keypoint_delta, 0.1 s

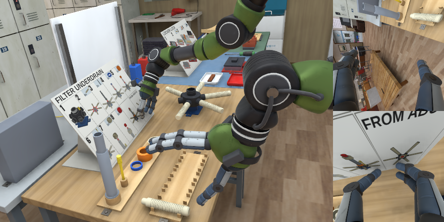R -141 538 1059, -23 97 11, 44 0 90, 32, tips 0 -25 146, 12 24 147, -12 24 147. L -8 344 418, -81 56 17, 55 83 -12, 126, tips 0 75 145, 12 -74 147, -12 -74 147. Base. Camera 590, -4 45 89, 100 10 0

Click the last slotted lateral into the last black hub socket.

R505496498502501503498501495t500500500i500499500m500500500 L500500500i500500500m500500500
